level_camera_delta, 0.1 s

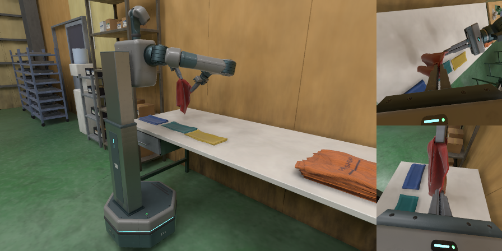R 31 281 1927, -53 70 47, 71 7 70, 3. L -65 186 2009, 40 81 -43, 38 -57 -73, 6. Base. Camera 1356, 0 30 96, 100 1 0

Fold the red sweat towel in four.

R503488475484498489497 L495513491491501489499 B500500500
